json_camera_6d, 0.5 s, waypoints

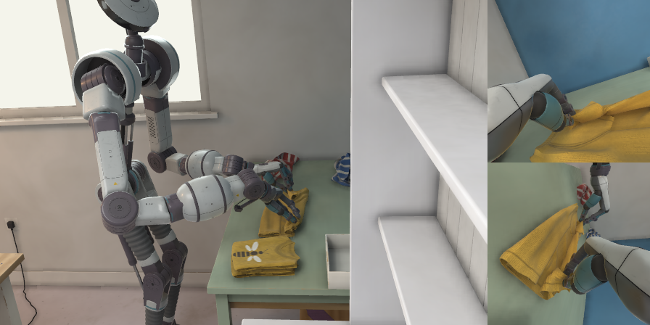R 182 204 1851, 71 69 12, 16 -32 93, 0, tips 22 49 153, 31 68 155, 4 61 154. L 187 107 2114, 65 74 15, -75 65 6, 0, tips 19 -48 153, 31 -62 155, 6 -64 155. Base. Camera 1685, -7 -93 -35
{"right": {"position": [0.182, 0.204, 1.851], "rotation": [-0.686, 0.644, 0.339, 0.160, -0.321, 0.933], "gripper": 0.000, "thumb": [0.022, 0.049, 0.153], "index": [0.031, 0.068, 0.155], "middle": [0.004, 0.061, 0.154]}, "left": {"position": [0.187, 0.107, 2.114], "rotation": [0.052, 0.148, -0.988, -0.755, 0.653, 0.058], "gripper": 0.000, "thumb": [0.019, -0.048, 0.153], "index": [0.031, -0.062, 0.155], "middle": [0.006, -0.064, 0.155]}, "base": [0.000, 0.000, 0.000]}

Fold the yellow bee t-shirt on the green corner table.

{"right": {"position": [0.205, 0.187, 1.833], "rotation": [-0.446, 0.821, 0.357, 0.174, -0.312, 0.934], "gripper": 0.000, "thumb": [0.026, 0.080, 0.140], "index": [0.029, 0.048, 0.146], "middle": [0.007, 0.051, 0.149]}, "left": {"position": [0.193, 0.102, 2.111], "rotation": [0.053, 0.149, -0.987, -0.755, 0.654, 0.058], "gripper": 0.000, "thumb": [0.025, -0.081, 0.139], "index": [0.029, -0.041, 0.144], "middle": [0.006, -0.054, 0.150]}, "base": [0.000, 0.000, 0.000]}
